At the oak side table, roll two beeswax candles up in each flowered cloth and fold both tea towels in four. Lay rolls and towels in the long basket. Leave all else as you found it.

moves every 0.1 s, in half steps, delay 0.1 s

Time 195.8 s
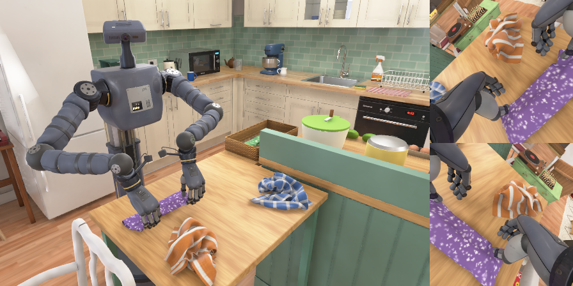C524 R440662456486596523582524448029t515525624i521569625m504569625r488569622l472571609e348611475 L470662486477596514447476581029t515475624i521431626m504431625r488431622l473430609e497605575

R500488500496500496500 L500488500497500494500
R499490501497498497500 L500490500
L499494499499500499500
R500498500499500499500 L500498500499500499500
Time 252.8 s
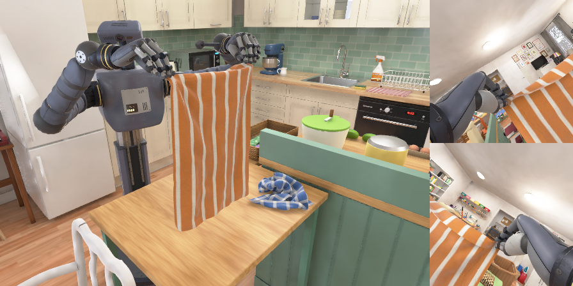C524 R471534428574561472556421475000t515539625i521551626m505550625r488547622l472549609e367576470 L524534482529561427473579555000t514462625i521449626m505450626r488453621l472451609e531561598

hold
hold
hold
hold
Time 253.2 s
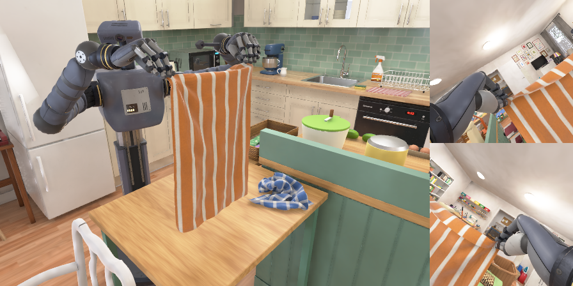C524 R471534428574561472556421475000t515539625i521551626m505550625r488547622l472549609e367576470 L524534482529561427473579555000t514462625i521449626m505450626r488453621l472451609e531561598

hold
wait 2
R503506494501498501500 L491506503503494500500
R509516486501496504500 L480514505504486502500
R512528478501494504500 L470524506506480503500e495490480
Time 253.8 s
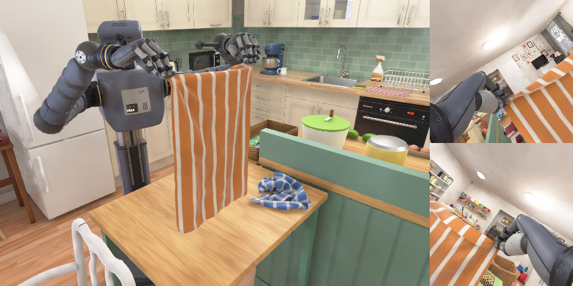C524 R472534428574562473557422475000t515539625i521551626m505550625r488547622l472549609e367576470 L524535482530562428472578556000t514462625i521449626m505450626r488453621l472451609e531560597

R512536475503492506500 L464532509506476503500e492486474
R505544479504494507500 L463534513506480503500e494490479
R497546491503496509500 L466536516506486503500
R487544504501498507500e479518495 L470538517506492503500
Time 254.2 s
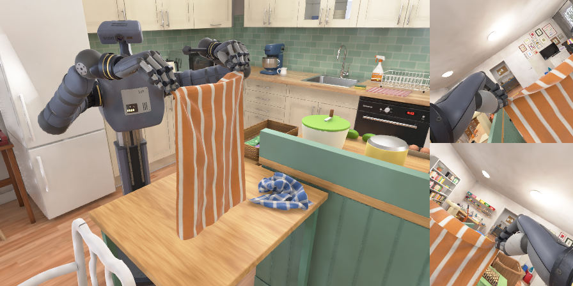C524 R474542423572566478561425476000t515539625i521551626m505550625r488547622l472549609e370577471 L517541485539566436462575553000t514462625i521449626m505450626r488453621l472451609e529558593

R478540515503500506500e462522495 L474542516506496503500
R471538519503500506500 L474542516506500503500
R471538519503500506500 L474542516506502503500
R471536519503500506500 L474540516505500506500
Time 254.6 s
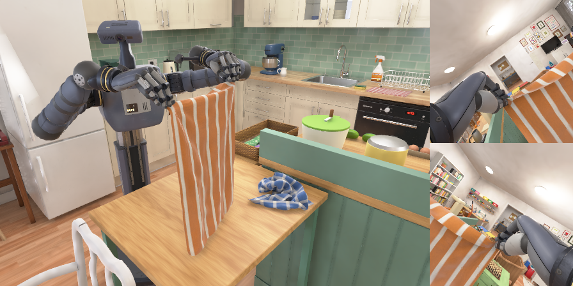C524 R469553426568570480566429475000t515539625i521551626m505550625r488547622l472549609e361584470 L510552489540569440458572555000t514462625i521449626m505450626r488453621l472451609e530561592

R471536519501500507500 L474538516507500507500
R470536517503500509500 L470536517507500504500
R470534517504500510500 L468536519507500504500
R470534517503498509500 L468536519508500506500e499498496
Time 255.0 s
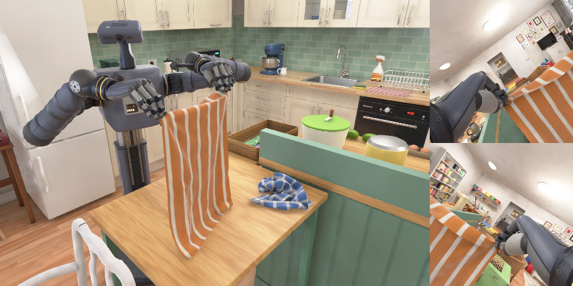C524 R462561430564574481569433473000t515539625i521551626m505550625r488547622l472549609e353588470 L504560493537573443456568559000t514462625i521449626m505450626r488453621l472451609e530563591

R470534520503498509500 L468534519508500506500
R468534519504500510500 L468534519508500506500
R468532519504500510500 L468534519508500506500
R470532520504500510500 L467534520508500506500
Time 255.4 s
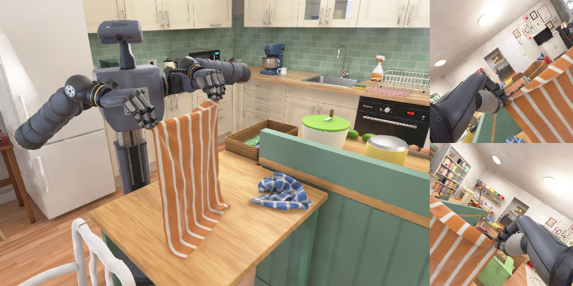C524 R455569434559579483574439472000t515540625i521551626m505550625r488547622l472549609e345591471 L497569498534578448453562562000t514462625i521449626m505450626r488453621l472451609e529563589

R470532520504500510500 L468534519510500507500
R468534519504500510500 L468534519510500507500
R470534517504500510500 L468534519508500506500
R470534517504500510500 L468536519508500506500e498502486
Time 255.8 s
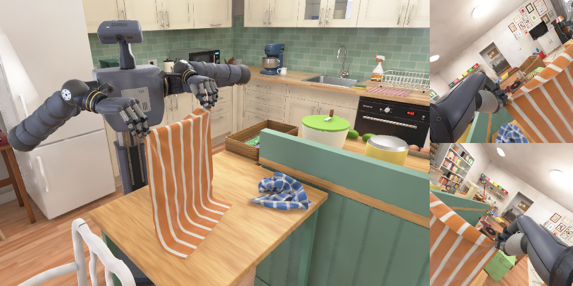C524 R449576438554583485578444471000t515540625i521551626m505550625r488547622l472549609e340592472 L490575502530583452450556566000t514461625i521449626m505450626r488453621l472451609e529564587

R471534519504500510500 L468536519510500507500e496500484
R471534519504500510500 L470534517510500507500e492502480
R471536519504498510500 L470536517508500506500
R471536519504498510500 L471536519508500506500
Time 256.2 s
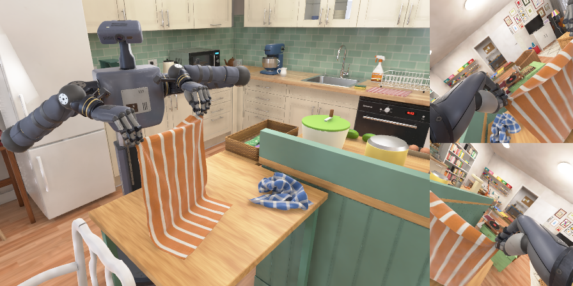C524 R441585443547588488582452469000t515540625i521551626m505550625r488547622l472549609e331594474 L482585507526587459447548570000t514461625i521449626m505450626r488453621l472451609e527565582

R471534519504500510500e466496510 L468536519510500507500
R470534517504500510500 L468536519510500507500e492494480
R470534517504500510500 L468534519510500507500e489480483
R471536519505500511500 L470534517510500507500e491480484
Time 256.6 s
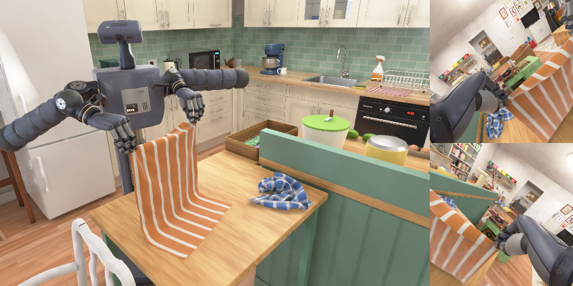C524 R435593448540591491585459468000t515540625i521551626m505550625r488547622l472549609e324594477 L475593511521591465445541573000t514461625i521449626m505449627r488453621l472451609e526564578

R471534519504500513500 L470536517510500507500e489480483
R474532516502500511500 L474532516508500509500e488476487
R477528516503500509500 L476528515507500507500e488476487
R481522512504500507500 L481522512507500504500e492482488
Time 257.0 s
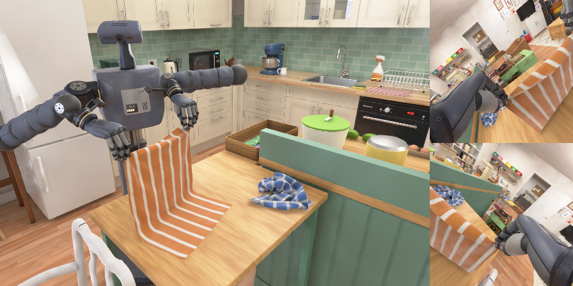C524 R429600451533594493588467467000t515540625i521551626m505550625r488547622l472549609e320594479 L470600515516594470443534575000t514460625i521449626m505449627r488453621l472451609e524561575

R487516510503500506500 L487516510506500503500e492486491
L493508504
R499502501
hold
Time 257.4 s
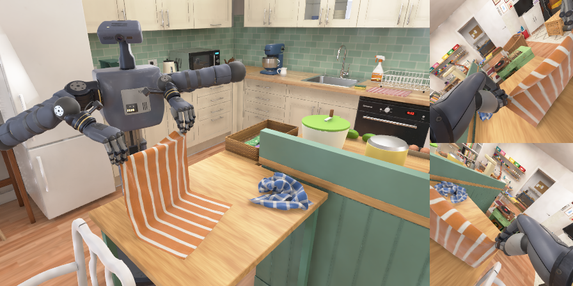C524 R426604453529595494589471466000t515540625i521551626m505550625r488547622l472549609e318594480 L466604517514595473442530576000t514460625i521448626m505449627r488453621l472451609e522558573

hold
hold
hold
hold
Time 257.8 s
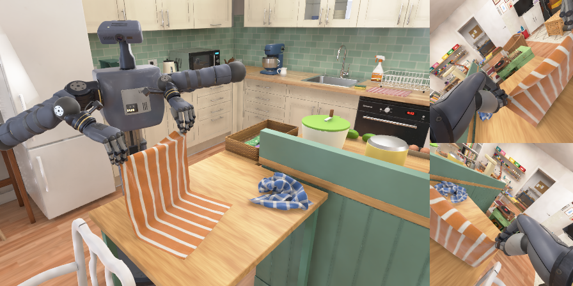C524 R426604453529595494589471466000t515540625i521551626m505550625r488547622l472549609e317594480 L466604517514595474442530576000t514460625i521448626m505449627r488453621l472451609e522558573

hold
hold
hold
R500500500
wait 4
R500510497 L499510499500498500500e497498494
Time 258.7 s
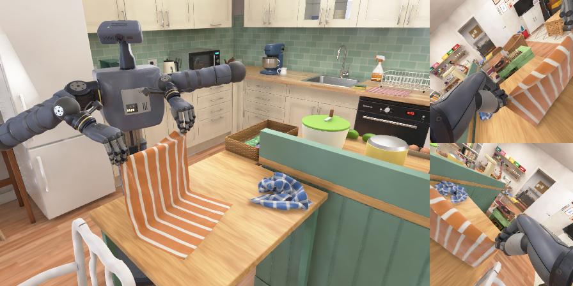C524 R426604453529595494589471466000t515540625i521551626m505550625r488547622l472549609e317594480 L466604517514595474442529576000t514460625i521448626m505449627r488453621l472451609e522558573

R500522494 L497522497501498501500e492492491
R500534492501498501500 L496532493501496501500e491494484
R503540489 L496540490501496501500e491510479
R509544486 L497546491501496501500e494522479
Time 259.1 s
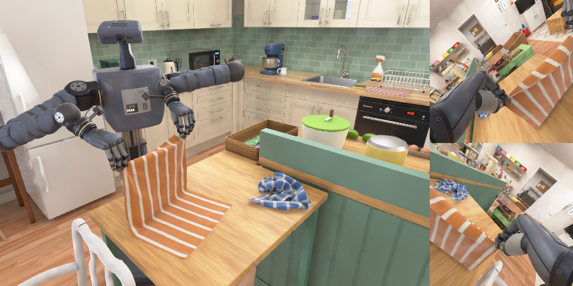C524 R426609452529596495590472467000t515540625i521551626m505550625r488547622l472549609e317596481 L466609516514596475440529575000t514460625i521448626m505449627r488453621l472451609e521557571

R515542483500500503500 L502546490501496501500e498526483
R522538482 L515540486501498501500e508526500
R527530480 L527532485501500501500e514520517
R533524483500500503500 L534526484501500501500e520514527
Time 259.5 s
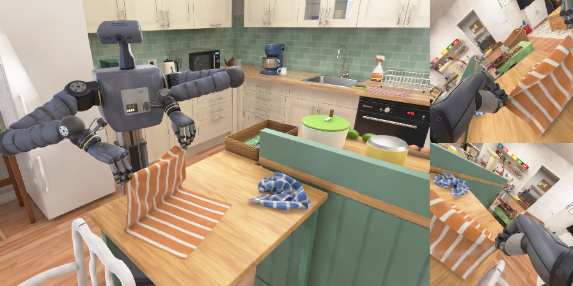C524 R430619447527596496590473467000t515540625i521551626m505550625r488547622l472549609e322600480 L469620512513596476438527574000t514460625i521448626m505449627r488453621l472451609e521563569

R537522481 L537520481501500501500e520512530
R539518480501500501500 L539518480501500501500
R539518480501500501500 L540516479501500501500e519522532
R539520480500500503500 L537518478501500501500
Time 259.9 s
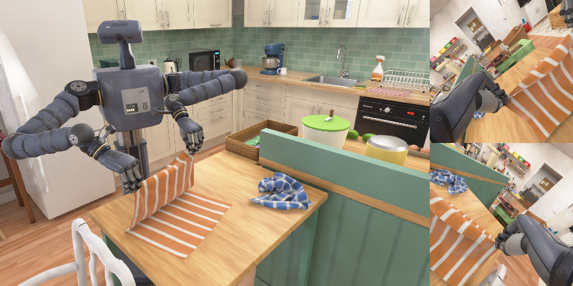C524 R439624443525597497591475467000t515540625i521551626m505550625r488547622l472549609e331603477 L477624508512597478438525575000t514460625i521448626m505449627r488453621l472451609e525567576

R537522481 L536522480501500501500
R535524481499502501500 L536524483501500501500
R533526483500502503500 L533526483501500501500
R532528481 L532530484501500501500
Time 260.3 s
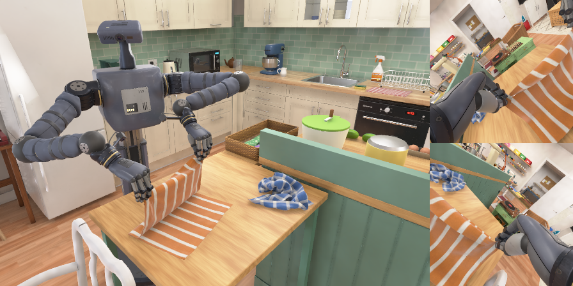C524 R447629438523597497591477466000t515540625i521551626m505550625r488547622l472549609e341605475 L485629503511597479438523575000t514460625i521448626m505449627r488453621l472451609e527571580

R530530483501502501500 L530530483501500501500
R532532484501504501500 L530532483
R530534485500504503500 L529532484501500501500e503510506
R527534485 L527534485e503512506
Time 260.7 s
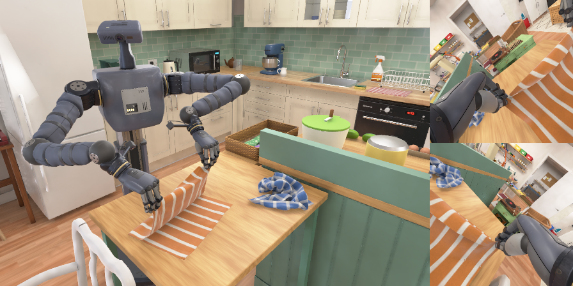C524 R453637434522598497591479464000t515540625i521551626m505550625r488547622l472549609e349607475 L491637499510598481438521575000t514460625i521448626m505449627r488453621l472451609e528574581

R527534485499504501500e532508502 L527534485501500501500e501514504
R526536484500504503500 L526536487e503514503
R526536487 L524538488501500501500e500514497
R523542489501502501500 L522542488503500503500
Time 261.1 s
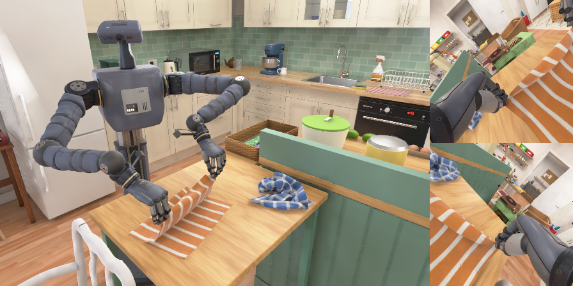C524 R459644431520598497591480462000t515540625i521551626m505550625r488547622l472549609e355608475 L497644496509598482438520576000t515460625i521448626m505448627r488453621l472451609e528576582

R522538488501504501500 L520536486
R519536488 L520534489501500501500
R516532491500502503500 L517534492
R511526495 L511526495
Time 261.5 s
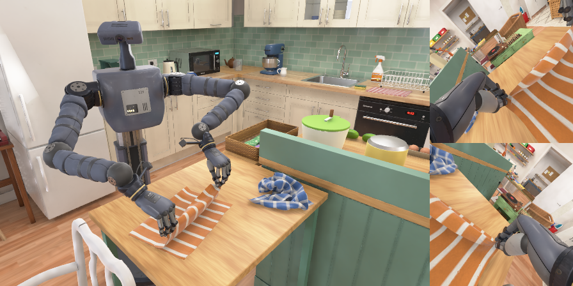C524 R464653428518598498590482460000t515540625i521551626m505550625r488547622l472549609e363611477 L502653493507598483437517576000t514460625i521448626m505449627r488453621l472451609e528581581

R507518496 L507518496
R504510499 L503508497
L500502500
hold
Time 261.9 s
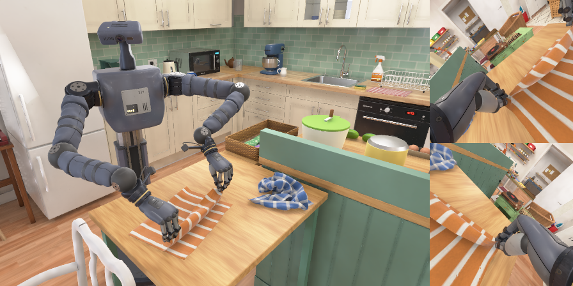C524 R465656428518598498590483460000t515540625i521551626m505550625r488547622l472549609e365612478 L502656493507598483437518576000t514460625i521448626m505449627r488453621l472451609e528583581

hold
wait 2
R490490504 L491490505
R481480509 L483478511e501484501
R471468516 L471466516e501482501
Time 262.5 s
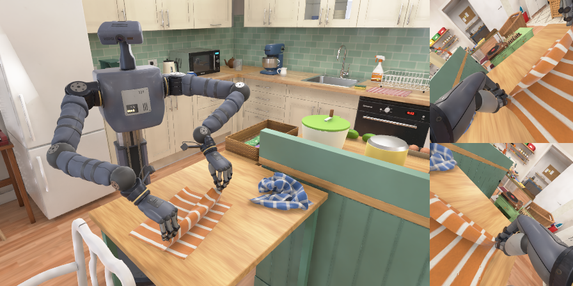C524 R463654429518598498590483460000t515540625i521551626m505550625r488547622l472549609e362612477 L501654494507598483437517576000t514460625i521448626m505449627r488453621l472451609e528581581

R464460520499498499500 L465460519e501482501
R461456520 L461458520499500499500e501480499
R463456522500498497500 L461456520e500478494
R463458522500498497500 L463456522499500499500
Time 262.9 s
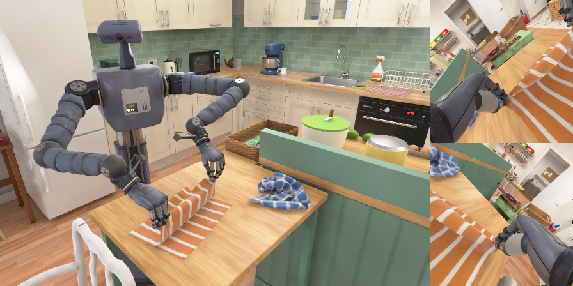C524 R455644434520598497590481461000t515540625i521551626m505550625r488547622l472549609e351610476 L493644498508598482437519576000t514460625i521448626m505449627r488453621l472451609e528577581

R461456520 L464456520
R463458522500498497500 L463458522499500499500
R464456520 L464456520
R464456520500498497500 L465454519497500497500e492476486
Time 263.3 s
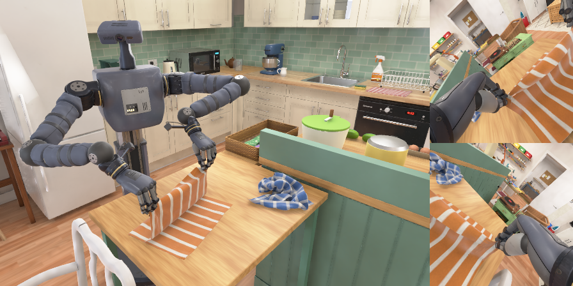C524 R447635438522598496590479462000t515540625i521551626m505550625r488547622l472549609e341607476 L485634503509598481437520575000t514460625i521448626m505449627r488453621l472451609e527574580

R465452519499498496500 L467454517497500497500e491472484
R467452517499498496500 L467452517497500497500e491474484
R470450517500496497500 L468450519497500497500e493474487
R468452519500496497500 L468452519497500497500e491476484
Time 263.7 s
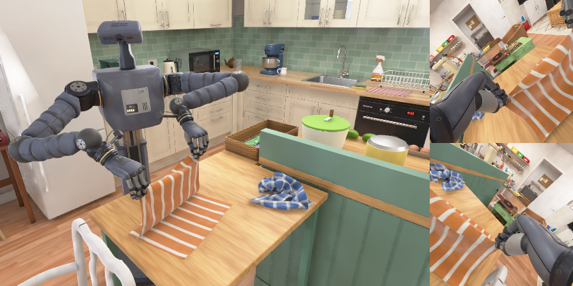C524 R439624442525597496590476464000t515540625i521551626m505550625r488547622l472549609e333603477 L478624507511597478438524575000t514460625i521448626m505449627r488453621l472451609e526568577

R465454522499498496500 L465454519497500497500e485472478
R460460521 L460460521497500497500
R458468523500498497500 L457468524
R458486523 L457486524
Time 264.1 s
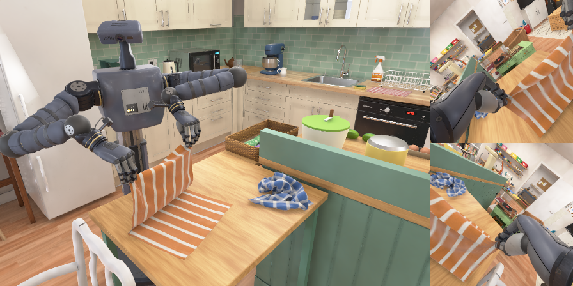C524 R431615448527596495590473466000t515540625i521551626m505550625r488547622l472549609e323600479 L469615512513596476438527574000t514460625i521448626m505449627r488453621l472451609e522562571

R461500523 L460500521e476482462
R470510517500500500500 L471510516500500500500e473476468
R480510511 L480512511e481484477
R490506507 L490506507e489492488
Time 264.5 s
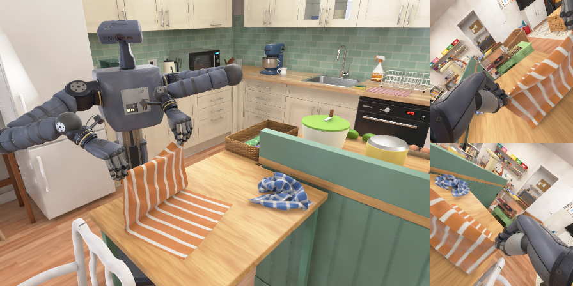C524 R424616451527596495590473466000t515540625i521551626m505550625r488547622l472549609e316598482 L463616516513596476439527574000t514460625i521448626m505449627r488453621l472451609e518559565

hold
hold
R501500499
hold
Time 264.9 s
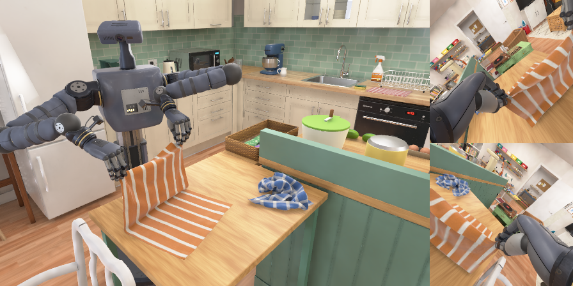C524 R424616452528596495590473466000t515540625i521551626m505550625r488547622l472549609e315598483 L462616516513596476438527574000t514460625i521448626m505449627r488453621l472451609e517558564

L500502500
R503508497 L503508497
R510516493499498501500 L509516495
R517526489500498503500 L519528491
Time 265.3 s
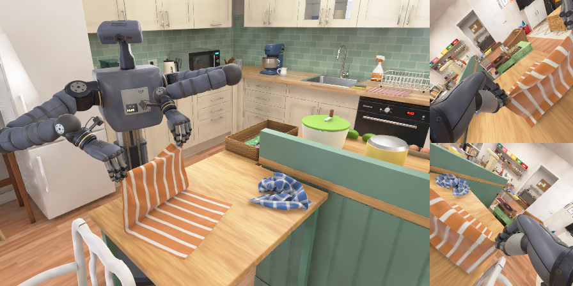C524 R424618451527596495590473466000t515540625i521551626m505550625r488547622l472549609e315599483 L462617516513596476439527574000t514460625i521448626m505449627r488453621l472451609e517559564

R524534485501500504500e524510491 L526536487501500501500
R529538484 L527538485
R530536483500502503500 L529536484501500501500
R530536483 L529536484501500501500
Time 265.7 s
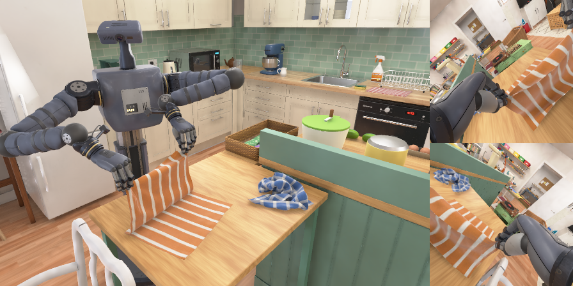C524 R431626447525597496591476466000t515540625i521551626m505550625r488547622l472549609e322602480 L469626512512597477438525574000t514460625i521448626m505449627r488453621l472451609e521565568

R530534483501502501500 L532534484503500503500
R532534484500502503500 L533534483e509512519
R533532483500502503500 L533534483501500501500
R533532483501502501500 L533532483501500501500
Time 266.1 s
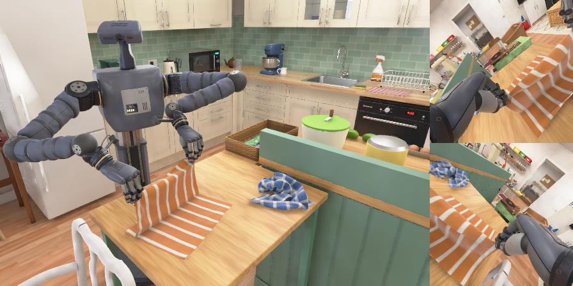C524 R438634443523597497591477465000t515540625i521551626m505550625r488547622l472549609e330607479 L476634508511597479438523575000t514460625i521448626m505449627r488453621l472451609e524568572

R532532484500504503500 L533532483503500503500
R532534484500504503500 L530532483
R530534483500502503500 L530534483501500501500
R530534483500502503500 L530534483501500501500
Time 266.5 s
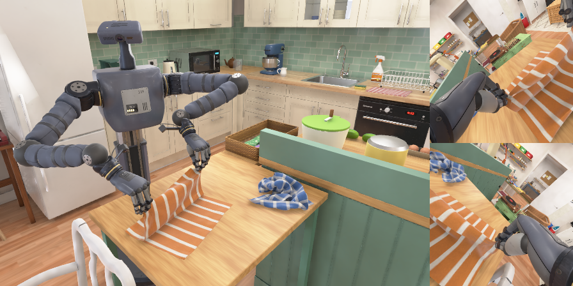C524 R444641440521598497591479463000t515540625i521551626m505550625r488547622l472549609e337609478 L482641505509598480438521575000t514460625i521448626m505449627r488453621l472451609e525571575

R530534483500502503500 L532534484503500503500e503512509
R532534484501502504500e540506498 L532534484503500503500e503506506
R532532484 L530532483503500503500t504470486
R530532483500502503500 L532534484
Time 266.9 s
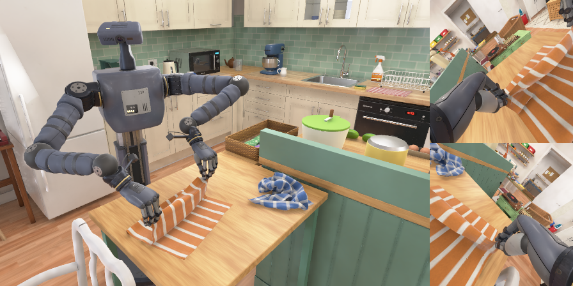C524 R451648436518598498591482461000t515540625i521551626m505550625r488547622l472549609e346612477 L489648501508598483437518576000t514460625i521448626m505449627r488453621l472451609e526574577

R529538484501502504500 L530536485503500503500
R529532484 L529530484
R527528485501502501500 L524528485501500501500
R520522489500502503500 L520522489501498501500
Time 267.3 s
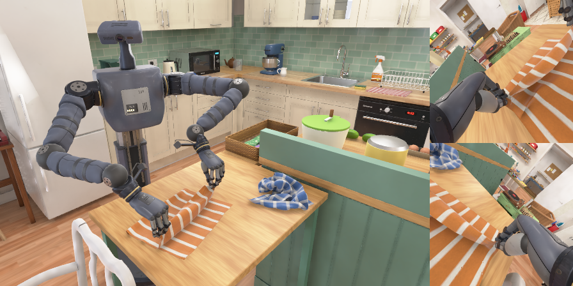C524 R457656432516599499591485460000t515540625i521551626m505550625r488547622l472549609e355613477 L495656497506599485437516576000t514460625i521448626m505448627r488453621l472451609e527578577

R514514492500502503500 L514516492501500501500
R507508496 L507508496
hold
hold
